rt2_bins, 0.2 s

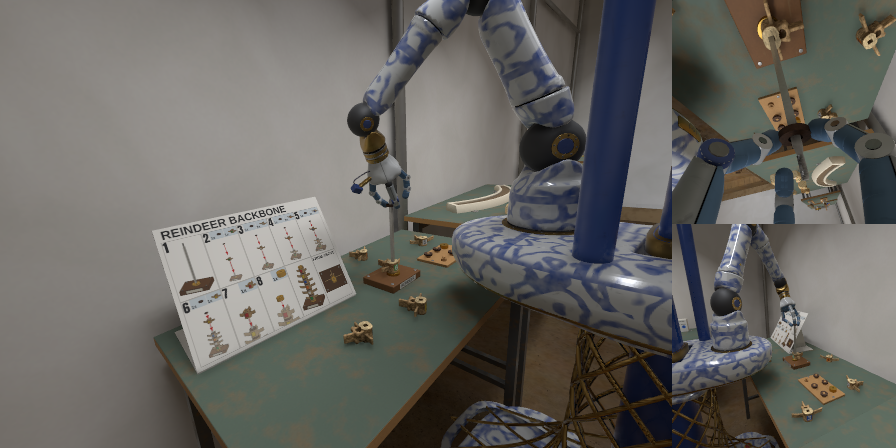R 381 118 999, 9 -50 -86, 75 -53 38, 36, tips 0 -10 146, 27 16 148, -31 18 147. Base. Camera -177 741 1168, 78 -57 -26, -61 -79 -8

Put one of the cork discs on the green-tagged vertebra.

0 128 128 96 128 128 128 217 128 128 128 128 128 128 128 128 128 128 128 128
